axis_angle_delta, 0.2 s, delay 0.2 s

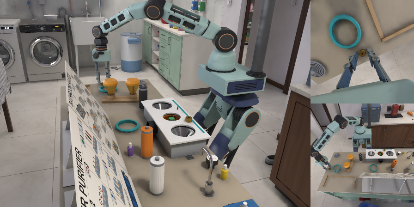R 575 -353 848, 0 -1 -100, 97 -25 0, 36. Base. Camera 753 1117 1361, -29 -86 -41, -95 31 2

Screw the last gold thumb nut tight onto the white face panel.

position: 0.1 0.0 -0.3; rotation: -0.43 -0.90 0.03 0.2
base: 0.0 0.0 0.0
